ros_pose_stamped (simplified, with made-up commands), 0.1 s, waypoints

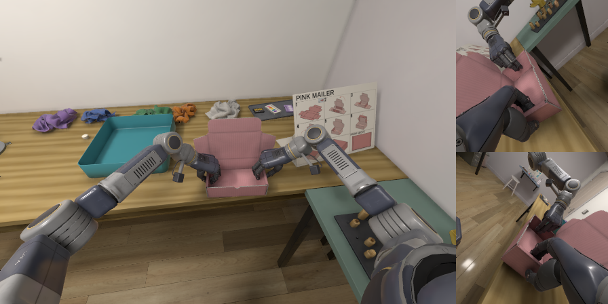R 537 -233 43, 12 17 -98, 10 98 18, 15, tips 15 38 122, 23 69 125, 6 68 125, -10 41 62, -22 40 56. L 564 -28 28, 11 0 -99, 5 100 0, 3, tips 13 -33 123, 22 -51 124, 6 -52 124, -10 -44 56, -22 -42 51. Base. Head -10 43. Camera 114 -16 603, 71 -13 -69, -18 -98 0
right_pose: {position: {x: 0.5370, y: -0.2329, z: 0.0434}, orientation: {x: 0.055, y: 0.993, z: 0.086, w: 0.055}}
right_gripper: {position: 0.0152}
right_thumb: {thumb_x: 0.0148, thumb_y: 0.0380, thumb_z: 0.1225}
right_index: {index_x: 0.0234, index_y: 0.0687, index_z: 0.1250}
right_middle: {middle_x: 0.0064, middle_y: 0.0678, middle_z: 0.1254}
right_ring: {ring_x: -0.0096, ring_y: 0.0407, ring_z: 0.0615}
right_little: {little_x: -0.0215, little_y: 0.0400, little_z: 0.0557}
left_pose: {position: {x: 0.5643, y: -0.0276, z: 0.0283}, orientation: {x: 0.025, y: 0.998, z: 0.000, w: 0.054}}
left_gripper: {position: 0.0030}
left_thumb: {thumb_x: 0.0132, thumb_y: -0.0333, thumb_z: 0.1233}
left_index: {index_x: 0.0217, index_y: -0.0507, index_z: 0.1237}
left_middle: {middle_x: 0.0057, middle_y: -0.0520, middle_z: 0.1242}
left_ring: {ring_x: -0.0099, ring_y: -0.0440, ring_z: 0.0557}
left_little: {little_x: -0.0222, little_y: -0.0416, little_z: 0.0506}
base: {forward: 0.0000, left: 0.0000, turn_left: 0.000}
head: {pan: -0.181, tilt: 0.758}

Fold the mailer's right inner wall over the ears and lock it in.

right_pose: {position: {x: 0.5387, y: -0.2346, z: 0.0447}, orientation: {x: 0.058, y: 0.983, z: 0.166, w: 0.058}}
right_gripper: {position: 0.0008}
right_thumb: {thumb_x: 0.0168, thumb_y: 0.0510, thumb_z: 0.1185}
right_index: {index_x: 0.0224, index_y: 0.0586, index_z: 0.1230}
right_middle: {middle_x: 0.0062, middle_y: 0.0588, middle_z: 0.1223}
right_ring: {ring_x: -0.0097, ring_y: 0.0408, ring_z: 0.0617}
right_little: {little_x: -0.0207, little_y: 0.0401, little_z: 0.0550}
left_pose: {position: {x: 0.5647, y: -0.0280, z: 0.0218}, orientation: {x: 0.029, y: 0.998, z: -0.001, w: 0.050}}
left_gripper: {position: 0.0000}
left_thumb: {thumb_x: 0.0202, thumb_y: -0.0710, thumb_z: 0.1043}
left_index: {index_x: 0.0195, index_y: -0.0350, index_z: 0.1157}
left_middle: {middle_x: 0.0041, middle_y: -0.0338, middle_z: 0.1130}
left_ring: {ring_x: -0.0099, ring_y: -0.0435, ring_z: 0.0561}
left_little: {little_x: -0.0220, little_y: -0.0416, little_z: 0.0505}
base: {forward: 0.0002, left: -0.0001, turn_left: 0.001}
head: {pan: -0.198, tilt: 0.762}
